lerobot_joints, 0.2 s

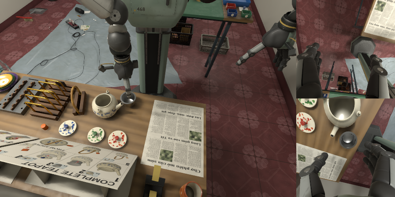R joints 127 21 -128 125 -53 16 -9, 419 -105 964, 0 -1 -100, -96 -29 0, 95, tips 0 -57 145, 23 55 146, 0 55 147, -23 55 147. L joints 0 128 5 124 -69 33 -138, 383 426 1091, 0 0 -100, 0 -100 0, 126, tips 0 76 145, 23 -74 147, 0 -74 147, -23 -74 147. Torso joints 726. Base. Camera 867 15 1506, -57 -3 -82, -5 100 0
{"right_j1.pos": 127.1, "right_j2.pos": 21.4, "right_j3.pos": -127.6, "right_j4.pos": 125.3, "right_j5.pos": -53.3, "right_j6.pos": 15.8, "right_j7.pos": -9.2, "right_grip.pos": 75, "right_thumb_x.pos": 0.0, "right_thumb_y.pos": -57.0, "right_thumb_z.pos": 145.2, "right_index_x.pos": 23.0, "right_index_y.pos": 55.3, "right_index_z.pos": 146.3, "right_middle_x.pos": 0.0, "right_middle_y.pos": 55.4, "right_middle_z.pos": 146.7, "right_ring_x.pos": -23.0, "right_ring_y.pos": 55.4, "right_ring_z.pos": 146.7, "left_j1.pos": -0.5, "left_j2.pos": 127.8, "left_j3.pos": 4.7, "left_j4.pos": 123.8, "left_j5.pos": -69.5, "left_j6.pos": 32.8, "left_j7.pos": -138.3, "left_grip.pos": 100, "left_thumb_x.pos": 0.0, "left_thumb_y.pos": 75.7, "left_thumb_z.pos": 144.9, "left_index_x.pos": 23.0, "left_index_y.pos": -74.0, "left_index_z.pos": 146.6, "left_middle_x.pos": 0.0, "left_middle_y.pos": -74.0, "left_middle_z.pos": 146.6, "left_ring_x.pos": -23.0, "left_ring_y.pos": -74.0, "left_ring_z.pos": 146.6, "t1.pos": 726.4, "forward.pos": 0.0, "left.pos": 0.0, "turn_left.pos": 0.0}

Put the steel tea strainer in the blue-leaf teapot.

{"right_j1.pos": 126.9, "right_j2.pos": 21.8, "right_j3.pos": -128.3, "right_j4.pos": 126.8, "right_j5.pos": -52.9, "right_j6.pos": 14.7, "right_j7.pos": -13.8, "right_grip.pos": 75, "right_thumb_x.pos": 0.0, "right_thumb_y.pos": -57.3, "right_thumb_z.pos": 145.1, "right_index_x.pos": 23.0, "right_index_y.pos": 55.8, "right_index_z.pos": 146.7, "right_middle_x.pos": 0.0, "right_middle_y.pos": 55.8, "right_middle_z.pos": 146.7, "right_ring_x.pos": -23.0, "right_ring_y.pos": 55.8, "right_ring_z.pos": 146.7, "left_j1.pos": -0.5, "left_j2.pos": 127.8, "left_j3.pos": 4.6, "left_j4.pos": 123.7, "left_j5.pos": -69.5, "left_j6.pos": 32.8, "left_j7.pos": -138.4, "left_grip.pos": 100, "left_thumb_x.pos": 0.0, "left_thumb_y.pos": 75.7, "left_thumb_z.pos": 144.9, "left_index_x.pos": 23.0, "left_index_y.pos": -74.0, "left_index_z.pos": 146.6, "left_middle_x.pos": 0.0, "left_middle_y.pos": -74.0, "left_middle_z.pos": 146.6, "left_ring_x.pos": -23.0, "left_ring_y.pos": -74.0, "left_ring_z.pos": 146.6, "t1.pos": 726.5, "forward.pos": 0.0, "left.pos": 0.0, "turn_left.pos": 0.0}
